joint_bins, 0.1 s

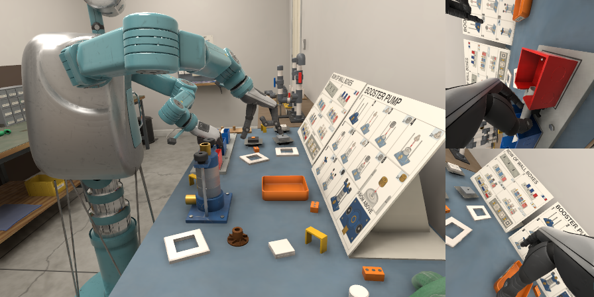R joints 111 62 -110 120 55 -62 70, 517 -266 153, 0 0 -100, 100 -2 0, 69, tips 15 -11 123, 15 101 125, 6 44 75. L joints 72 -5 -101 100 19 -115 67, 406 -27 44, 21 55 -81, -93 35 0, 16, tips 16 -25 124, 15 -69 126, 7 -44 74. Torso joints 276. Base. Camera 241 -1037 382, 19 93 -31, 97 -22 -7

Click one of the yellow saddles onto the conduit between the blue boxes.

128 134 127 128 126 125 132 136 128 130 127 128 128 128 128 128 128 137 127 127 132 139 127 136 42 128 128 128 128 128 128 128 128 128 128 128 128 128
